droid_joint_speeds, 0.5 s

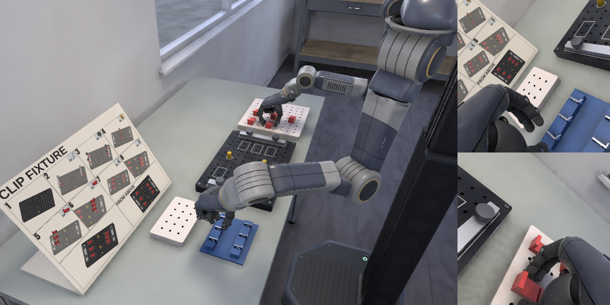R joints 9 -7 -12 101 -4 -57 4, 439 -177 15, 1 0 -100, 100 -1 1, 31, tips 15 23 125, 24 70 125, 6 69 125, -10 40 66, -21 39 60. L joints 60 21 -12 86 39 -93 -67, 410 435 81, 0 0 -100, -90 43 0, 20, tips 15 -29 124, 24 -64 125, 6 -64 125, -10 -40 66, -22 -39 59. Torso joints 724. Base. Camera 196 962 709, 28 -76 -59, -94 -35 1

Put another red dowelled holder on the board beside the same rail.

[0.00, 0.00, 0.00, -0.01, 0.01, 0.01, -0.01, 0.90, 0.001, 0.012, 0.000, 0.000, -0.013, 0.001, 0.000, -0.014, 0.001, 0.000, 0.000, 0.000, 0.000, 0.000, 0.000, 0.00, 0.00, 0.00, 0.00, 0.00, 0.00, 0.00, 0.79, 0.000, 0.000, 0.000, 0.000, 0.000, 0.000, 0.000, 0.000, 0.000, 0.000, 0.000, 0.000, 0.000, 0.000, 0.000, 0.000, 0.000, 0.000, 0.000]
